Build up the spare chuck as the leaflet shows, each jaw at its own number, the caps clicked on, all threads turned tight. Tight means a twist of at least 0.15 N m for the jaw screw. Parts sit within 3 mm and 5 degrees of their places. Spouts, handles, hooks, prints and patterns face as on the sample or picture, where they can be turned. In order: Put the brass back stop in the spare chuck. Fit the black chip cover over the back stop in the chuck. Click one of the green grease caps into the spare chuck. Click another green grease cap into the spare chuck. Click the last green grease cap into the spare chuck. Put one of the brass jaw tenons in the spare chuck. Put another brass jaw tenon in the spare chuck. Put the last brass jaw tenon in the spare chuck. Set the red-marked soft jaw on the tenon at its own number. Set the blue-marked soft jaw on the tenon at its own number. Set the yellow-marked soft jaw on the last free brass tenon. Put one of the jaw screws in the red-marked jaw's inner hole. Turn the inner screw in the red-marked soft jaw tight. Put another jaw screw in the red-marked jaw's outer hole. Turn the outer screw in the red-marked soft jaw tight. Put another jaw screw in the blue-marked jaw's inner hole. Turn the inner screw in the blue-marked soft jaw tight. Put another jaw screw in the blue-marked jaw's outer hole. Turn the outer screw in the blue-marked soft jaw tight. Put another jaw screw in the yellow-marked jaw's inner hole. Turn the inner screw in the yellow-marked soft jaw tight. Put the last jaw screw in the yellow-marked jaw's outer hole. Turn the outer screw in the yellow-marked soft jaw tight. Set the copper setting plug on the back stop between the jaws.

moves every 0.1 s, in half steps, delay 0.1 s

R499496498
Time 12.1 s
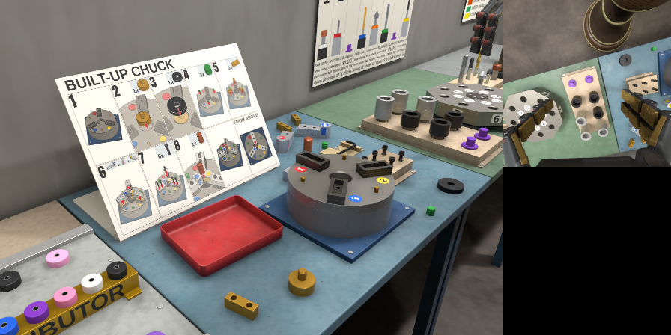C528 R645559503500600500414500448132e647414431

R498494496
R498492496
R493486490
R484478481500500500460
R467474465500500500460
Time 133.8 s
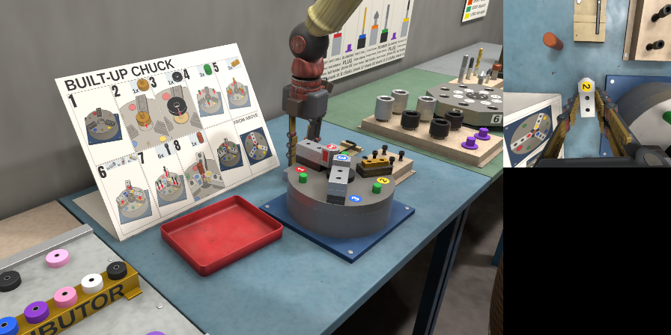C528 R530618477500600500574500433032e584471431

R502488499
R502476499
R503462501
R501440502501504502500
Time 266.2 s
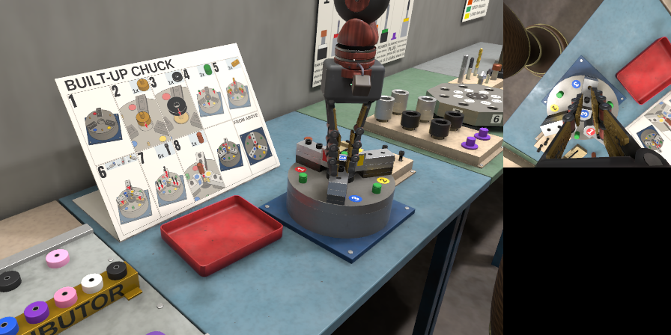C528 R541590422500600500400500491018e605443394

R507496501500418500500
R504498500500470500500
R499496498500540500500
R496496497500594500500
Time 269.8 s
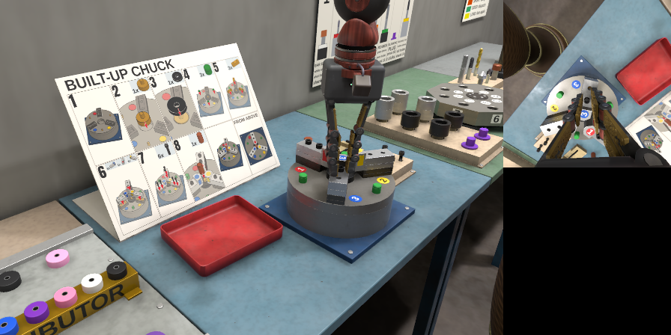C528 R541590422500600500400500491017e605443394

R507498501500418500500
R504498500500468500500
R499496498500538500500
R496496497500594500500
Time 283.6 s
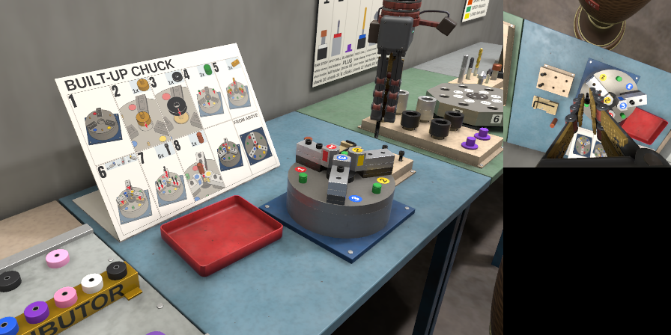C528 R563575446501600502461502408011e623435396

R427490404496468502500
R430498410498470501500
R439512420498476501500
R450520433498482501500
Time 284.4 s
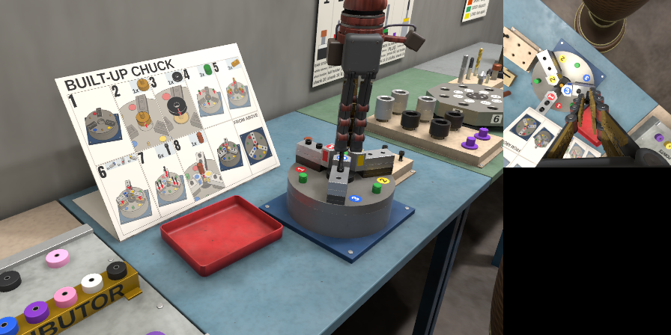C528 R541577417500600501492501400011e613437389

hold
hold
hold
hold
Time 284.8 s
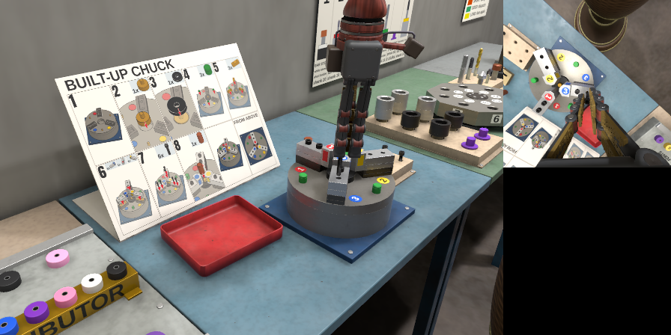C528 R540579417500600501493501400011e612438389

hold
R502498499
R504502498500502500500
R504506498
R504508498
R502508499
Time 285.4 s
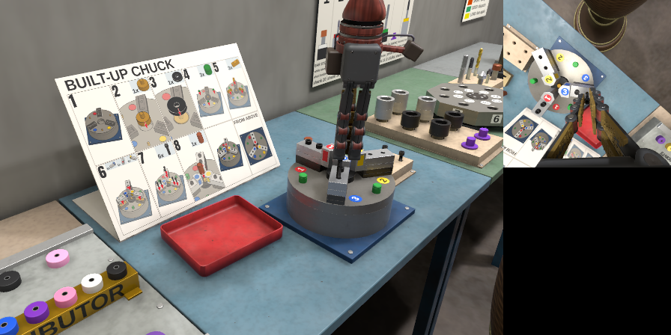C528 R540580416500600501492501400011e611438389

R503508501
R503510501
R504510498
R504508498
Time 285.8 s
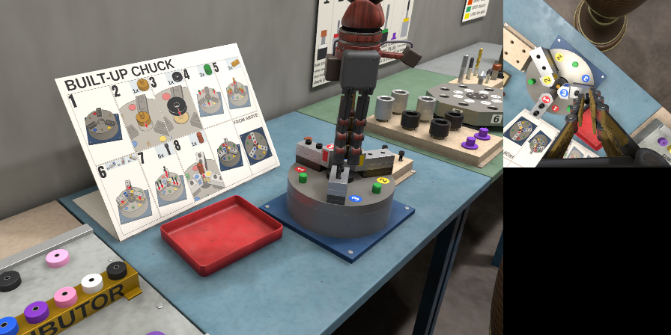C528 R540583417500600501492501400011e610439390

R504508498
R503508501
R503508501
R502508499
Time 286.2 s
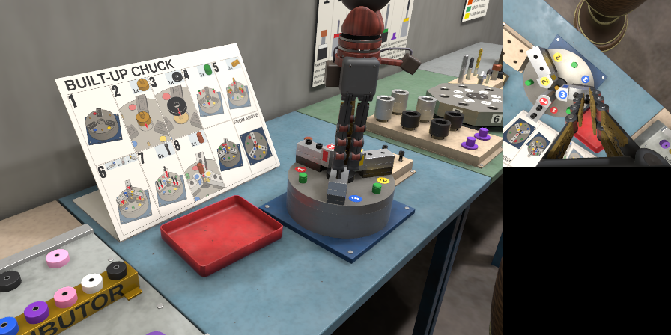C528 R540585417500600501492501400011e608440391

R502508499
R502508499
R502508499
R504510498
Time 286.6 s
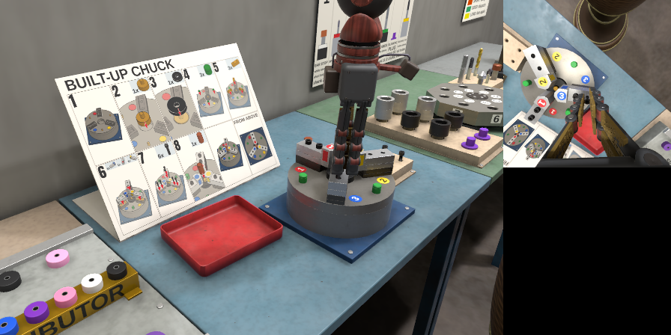C528 R540588417500600501492501400011e607441391

R504508498
R504508500
R502498499499500503500
R500496500500500500500
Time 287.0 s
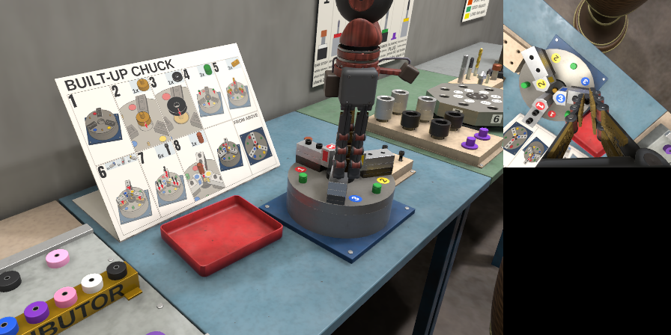C528 R541589416501600500492501400011e605442392

R500496500500500500500
hold
hold
hold
R497498499502518504507
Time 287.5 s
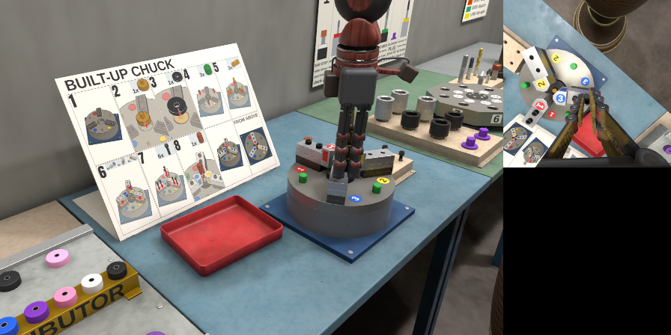C528 R541589416502600500492500400011e605442392

R497500499502542504500
R496500497502576504500
R496500495501600502500
R494500496501614502500
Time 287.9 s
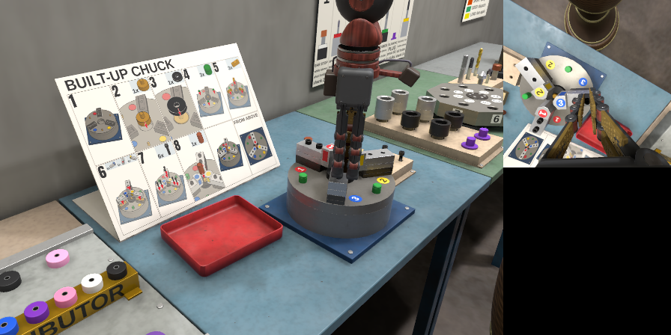C528 R541589416501600500466501406011e605442391

R494500496501618502500
R493500499501618502500
R494500501501618502500
R495500503501618502500
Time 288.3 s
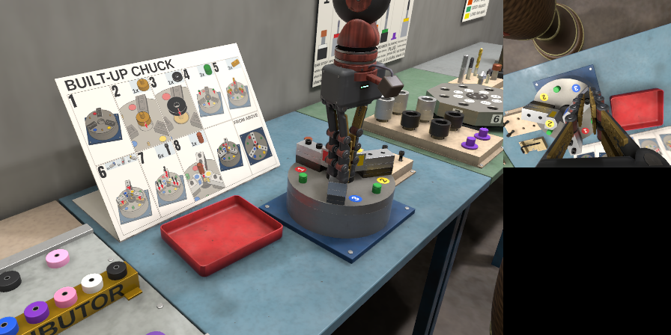C528 R540589414502600500409501459011e605442391

R495500504503618501500
R496500506503618501500
R498500505503612501510
R501498506503576501506
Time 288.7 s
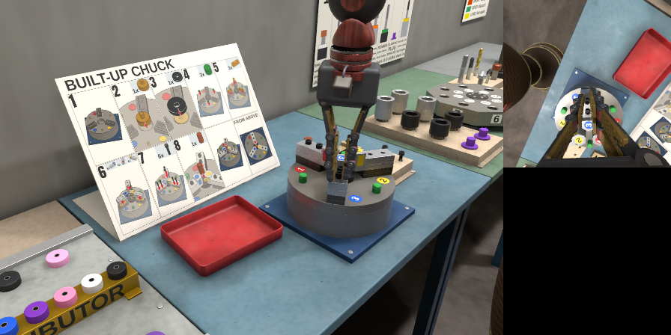C528 R538589414501600499407501538011e604442392

R504496505503536501500
R506494504
R504494500501494502500
R505494496501450502500
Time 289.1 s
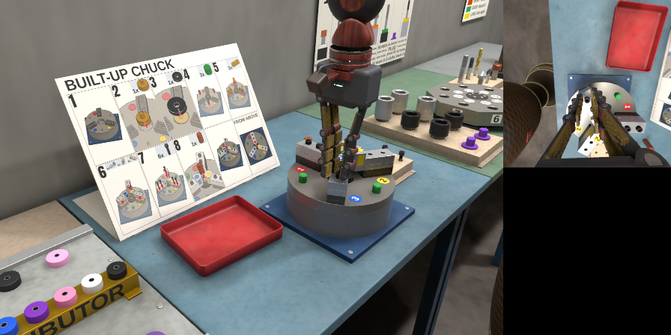C528 R538589416500600500426501567020e604442392

R506496495500404500500
R509496496500378500500
R510498497500372500500
R509500500501372502500
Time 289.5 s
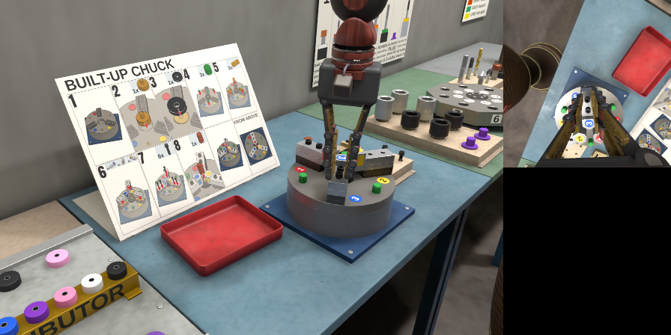C528 R538589415500600500402500519017e605442391

R510500502500372500500
R511502504500372500500
R509502505500370500500
R507502505500370500500
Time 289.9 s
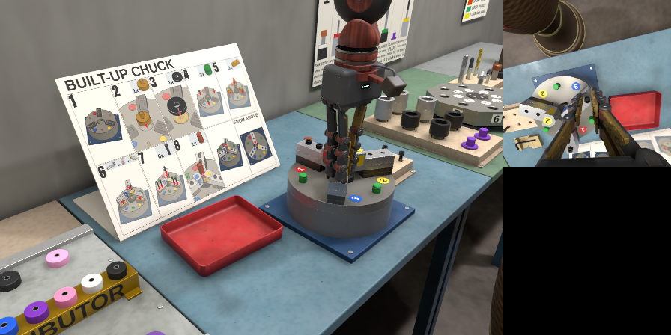C528 R540589415500600500423500436017e605442391

R504500505500378500492
R502498504500418500500
R503498501500470500500
R501496497500540500500
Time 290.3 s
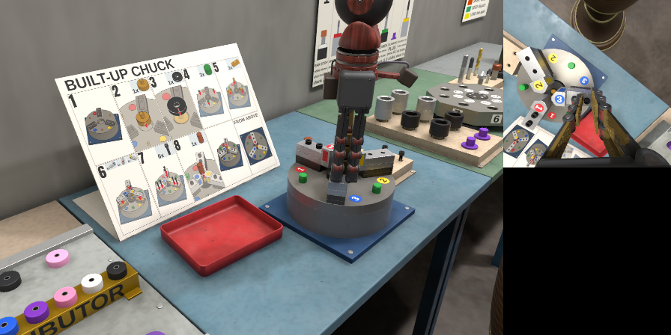C528 R540590416500600500492500400017e605442392

R502496495500594500500
R501496493500624500500
R499496494500628500497
R497496495500630500497
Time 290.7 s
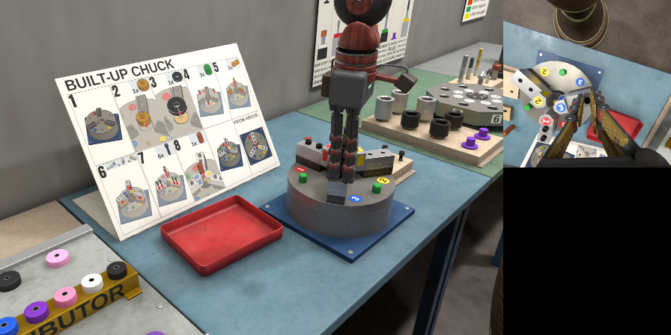C528 R540590416500600500445500417012e605442392

R497496495500630500497
R496496497500628500497
R496496497500628500497
R496496500500628500497
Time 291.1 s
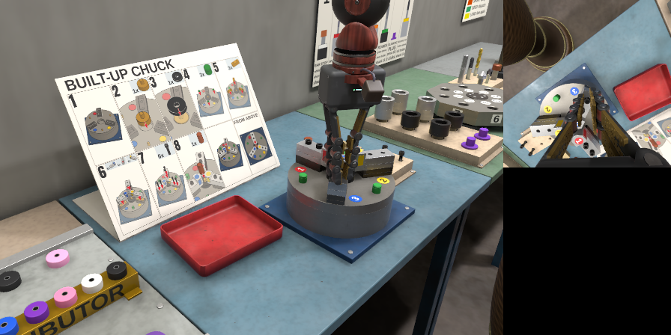C528 R539590415500600500400500491012e604442392

R496496502500622500510
R498496501500582500505
R502494499500530500500
R504494498501460502500
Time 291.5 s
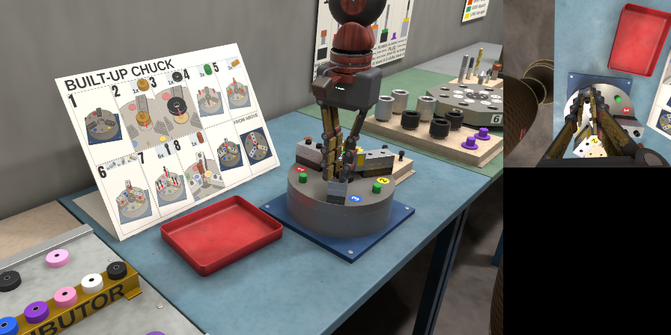C528 R538590415500600499423501564012e603443392

R507494497501406502500
R509496496500378500500
R510498497500372500500
R509498500500370500500
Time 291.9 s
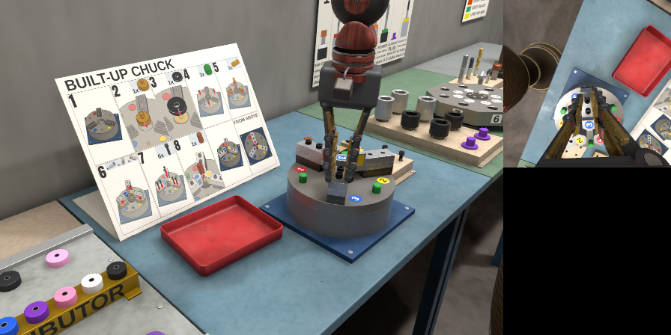C528 R538590415500600500402500520017e604442391

R510498502500370500500
R508496503500372500500
R509498505500372500500
R507498505500372500500
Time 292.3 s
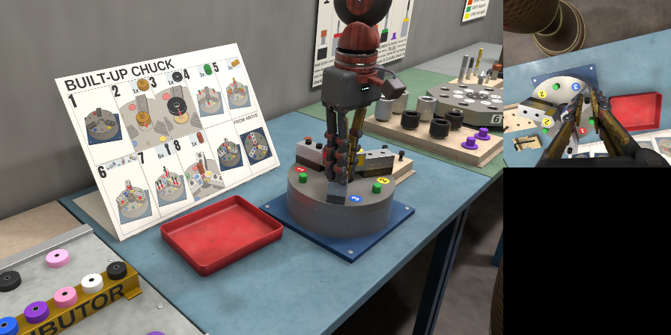C528 R540590415500600500424500435017e605442391

R505498506500378500492
R502496504500418500500
R503496501500470500500
R503496496500540500500
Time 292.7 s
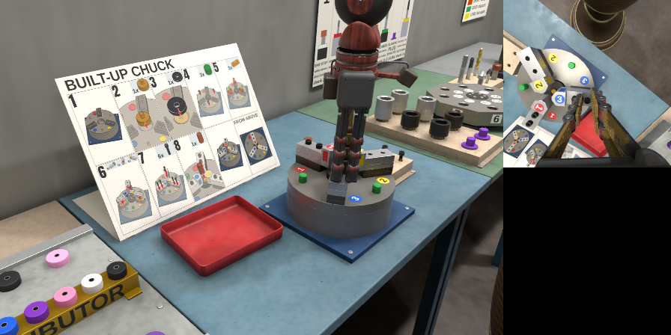C528 R540590416500600500491500400017e605442392

R502496495500594500500
R499496494500622500500
R499496494500628500500
R497496495500628500496
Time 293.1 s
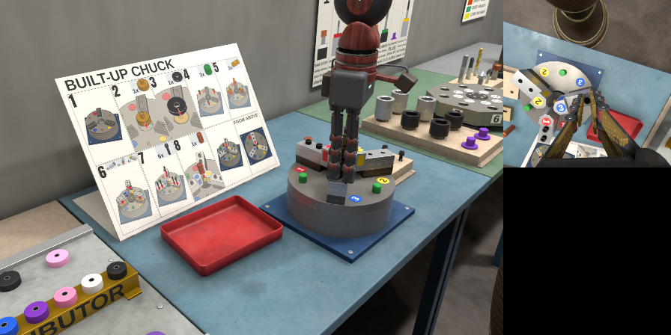C528 R540590416501600500445500417012e605442392

R496496495500630500500
R496496497500630500500
R496496497500628500500
R496496500500628500500
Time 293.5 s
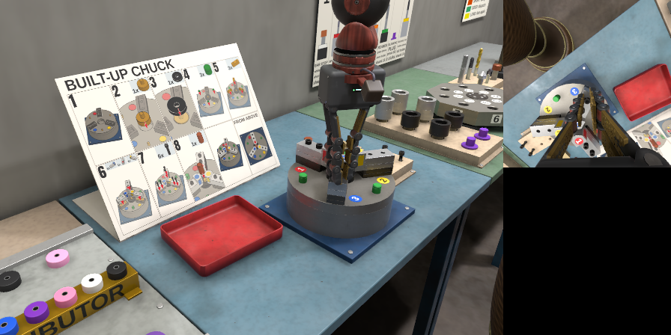C528 R539590415500600499400500492012e604442392

R496496502502620499500
R498496501502580499500
hold
hold
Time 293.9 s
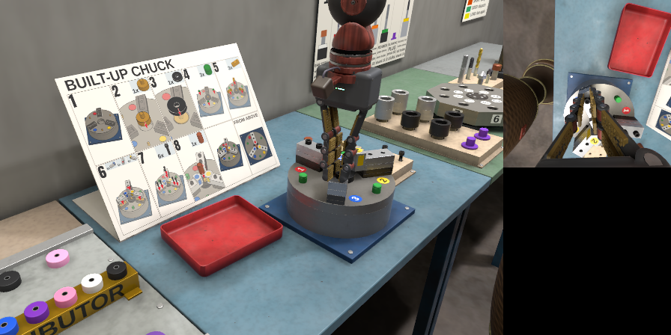C528 R538590415501600500423501563012e603443392

hold
R504494498500504500510
R504494498501498502505
R505492497499454503500
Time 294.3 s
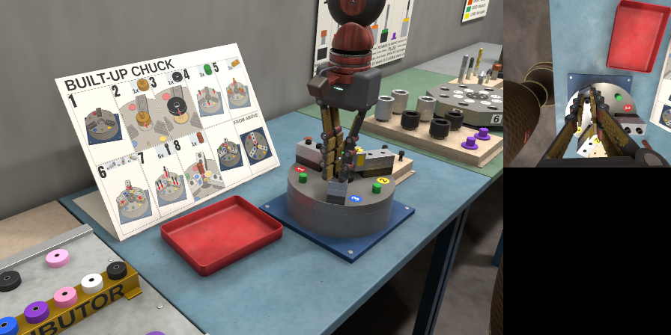C528 R538590415501600500425500566012e603443392

R507492497498406501500
R508494498500378500500
R511498499500372500500
R511498499500370500500
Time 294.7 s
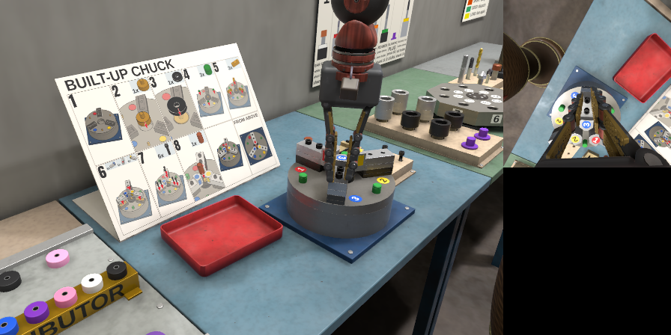C528 R538590415500600500400500508017e604442391

R510498502500372500500
R508498503500372500500
R506498504500372500500
R507498505501370502500
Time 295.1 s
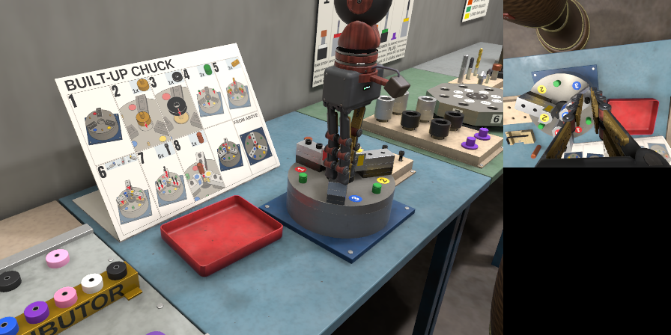C528 R540590415500600500431500428017e605442391

R507498505501378502492
R504498505500418500500
R501496502500470500500
R501496497500540500500
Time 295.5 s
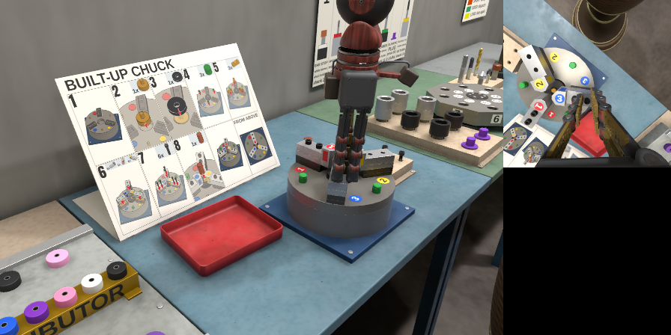C528 R540590416500600500494500400017e605442392

R501496493500594500500
R501496493500622500500
R499496494500628500500
R497496495500630500496
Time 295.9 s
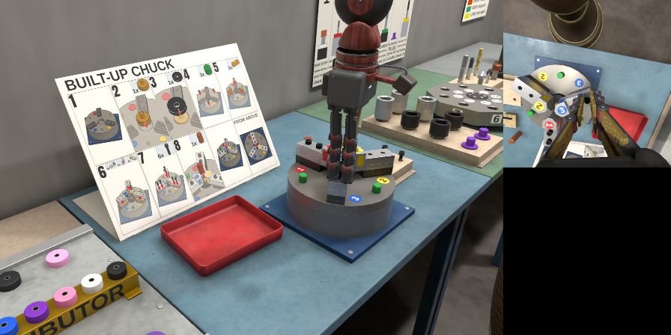C528 R540590416500600500436500423012e605442392

R497496495500630500500
R496496497500628500500
R496496497500628500500
R496496500500630500500
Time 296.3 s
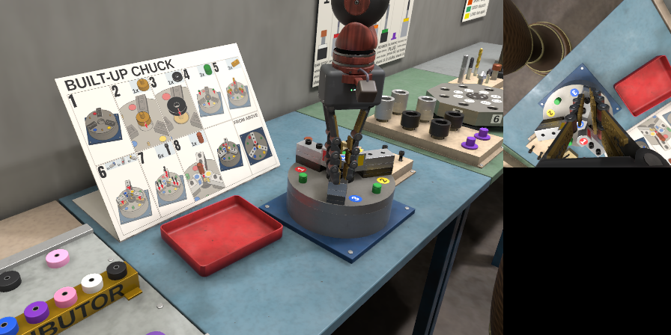C528 R539590415501600500400501502012e604442391

R496496502501622502510
R500496500501582502505
R502494499500530500500
R505494497500460500500
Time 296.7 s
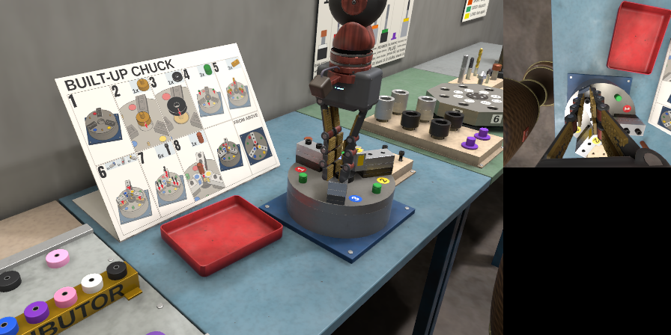C528 R538590415500600500425500566012e604443392

R507494497501406502500
R507494497499376503500
R508496498500372500500
R506496499500370500500
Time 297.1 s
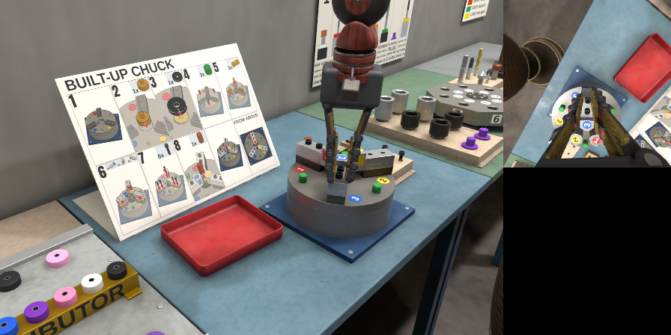C528 R539590415500600500400500508017e604442391

R509498500500370500500
R509498505498372501500
R509498505500372500500
R507498505500372500500
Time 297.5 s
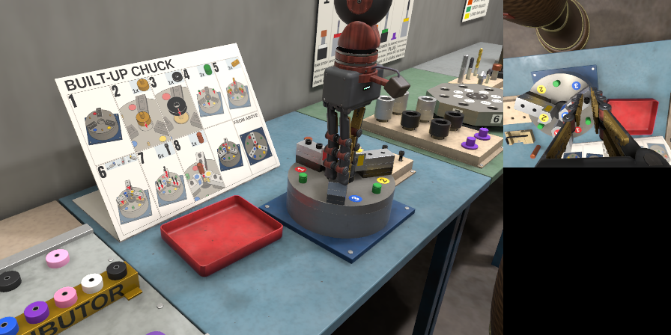C528 R540590415500600500431500428017e605442391

R504498505501378502492
R504498505500418500500
R505496502500470500500
R501496497500540500500
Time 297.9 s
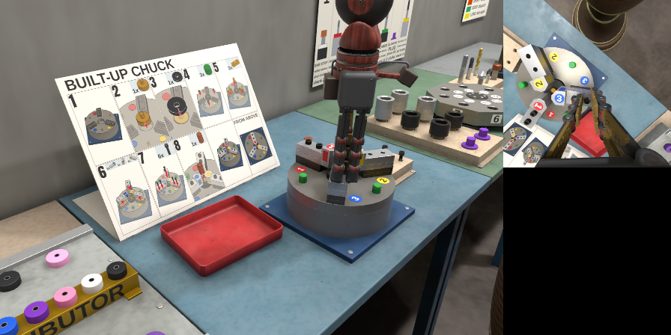C528 R540590416500600500493500400017e605442392

R501496493500594500500
R499496494500622500500
R499496494500628500500
R497496495500628500496
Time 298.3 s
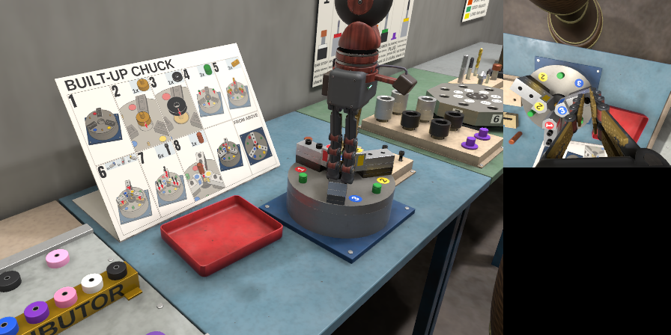C528 R540590416500600500436500423012e605442392

R496496495500630500500
R496496497500630500500
R497496499500628500500
R496496500500628500500
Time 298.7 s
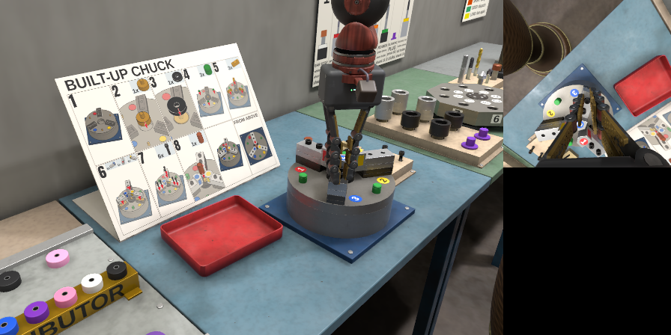C528 R539590415500600500400500503012e604442391

R498496501500622500510
R500496500500582500505
R502494499500530500500
R505494497501460502500
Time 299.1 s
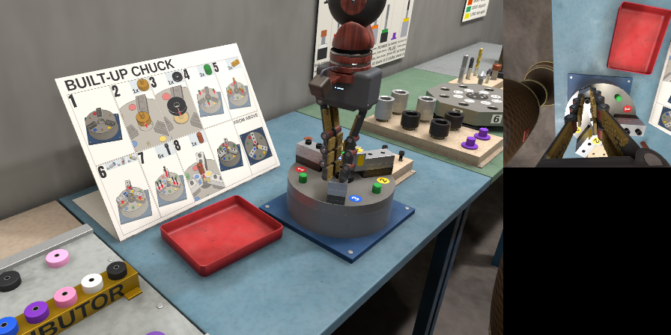C528 R538590415500600499425501566015e604443392

R507496497501406502500
R510498497500376500500
R508498498500372500500
R509498500500372500500
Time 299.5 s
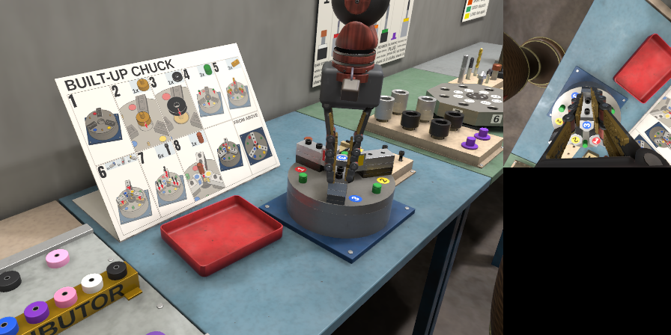C528 R539590415500600500400500508017e604442391

R510496502500372500500
R509496505500370500500
R507498505500370500500
R506498504500370500500
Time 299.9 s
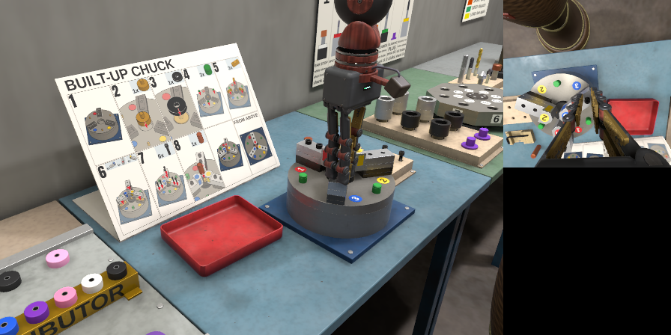C528 R540590415500600500431500427017e605442391

R504498505500380500492
R504496503498418501500
R503496501498470501500
R504496498501540502500
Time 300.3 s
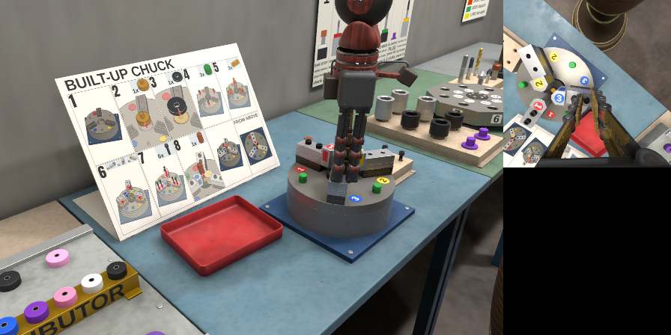C528 R540590416500600499494499400017e605442392

R502498495502594499500
R501498493500622500500
R497496493500628500500
R497496495500630500500
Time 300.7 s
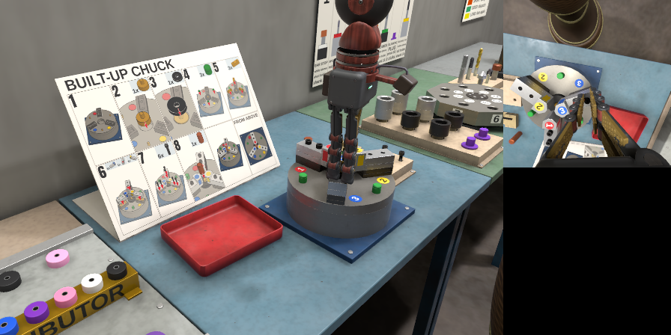C528 R540590415500600500436500423013e605442392

R496496495500630500496
R496496497500628500500
R496496500500628500500
R496496502500628500500
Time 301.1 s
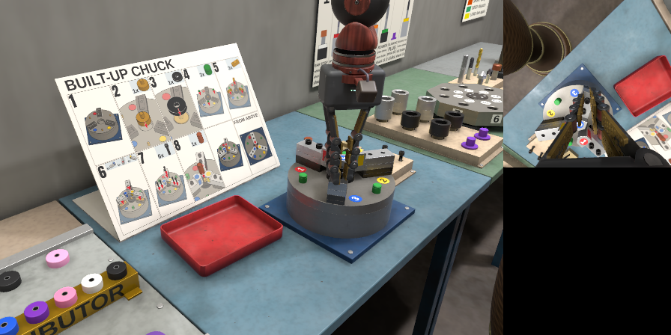C528 R539590415501600500400501502013e604442391

R498496501501622502500
R501496502501580502500
hold
hold
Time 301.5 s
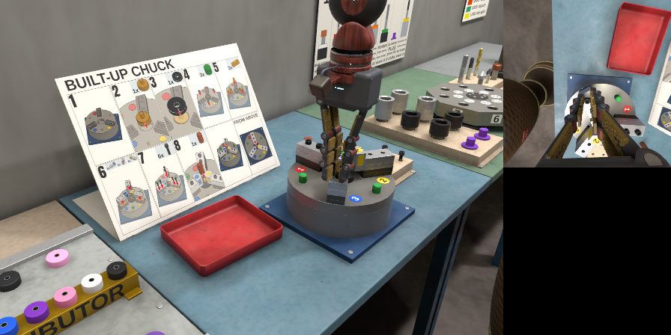C528 R537590415500600500424500565012e604443392

R504496498500500500500
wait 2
R504494500500502500510
R504494500500496500505
R506494499500454500500
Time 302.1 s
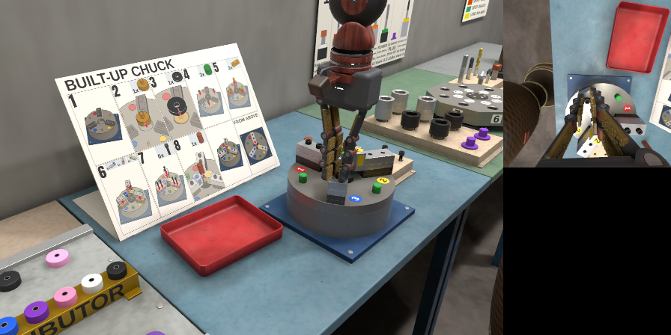C528 R537590415500600500425500566012e604443392

R508494498500406500500
R510496497500378500500
R510498497500372500500
R509498500500370500500
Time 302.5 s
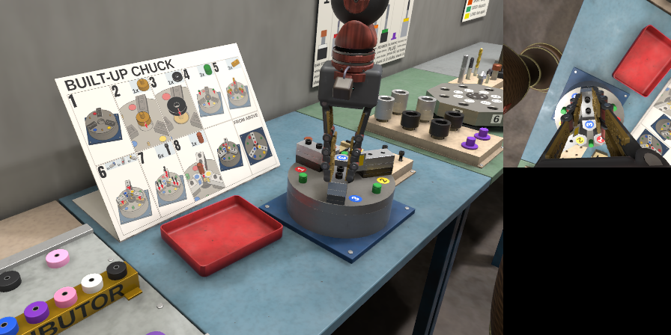C528 R538590415500600500402500520020e604442391

R507498501501370502500
R508498503501372502500
R509498505500372500500
R507498505500372500500
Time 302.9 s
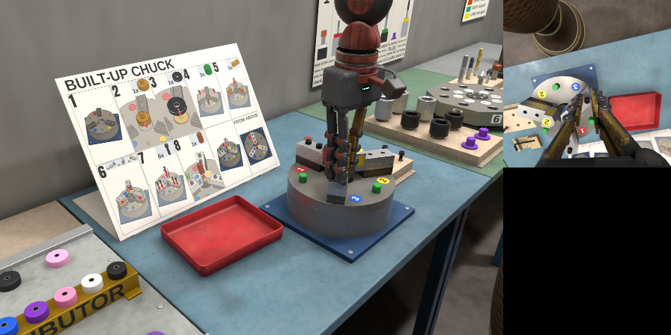C528 R540590415500600500424500436018e605442391

R504498505500378500492
R504496503500418500500
R503496501500470500500
R501496497500540500500
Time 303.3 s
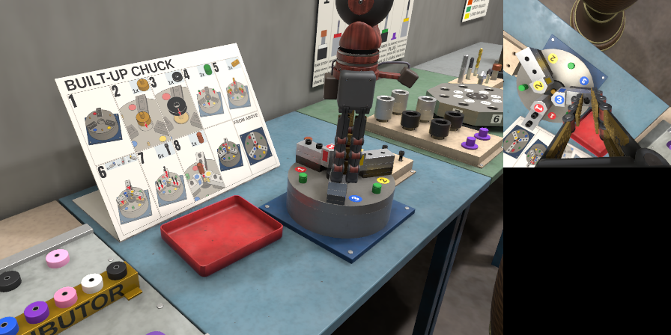C528 R540590416500600500491500400018e605442392

R502498495500594500500
R499496494500622500500
R499496494500628500500
R497496495500628500500
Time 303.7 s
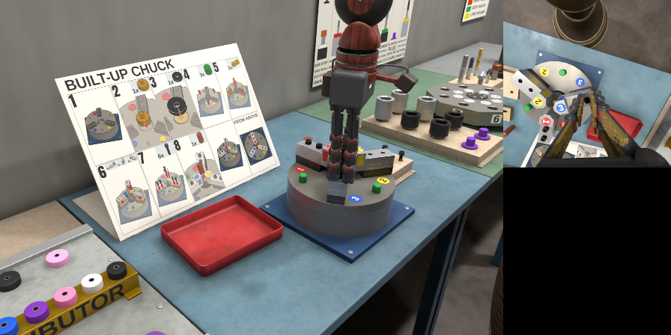C528 R540590416500600500445500417013e605442392

R497496495500630500496
R496496497500630500504
R496496497500628500500
R497496499500628500500
